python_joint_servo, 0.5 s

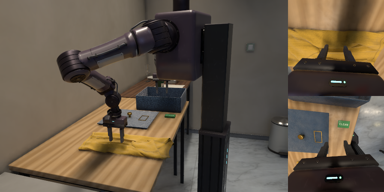R joints 109 85 -127 138 -77 -12 31, 282 -301 972, 0 0 -100, -94 -34 0, 50. L joints 70 43 -110 112 -62 -26 75, 333 155 835, 1 0 -100, 98 18 1, 50. Torso joints 821. Base. Camera -270 952 1333, 46 -84 -27, -88 -47 -4
right.servo_j([1.903, 1.487, -2.216, 2.412, -1.337, -0.215, 0.538])
right.gripper.move(0.050)
left.servo_j([1.230, 0.757, -1.928, 1.959, -1.086, -0.453, 1.311])
left.gripper.move(0.050)
torso.move(0.821)
base.move(0.000, 0.000, 0.000)

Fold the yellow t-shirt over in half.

left.servo_j([1.274, 0.783, -1.899, 1.993, -1.142, -0.414, 1.331])
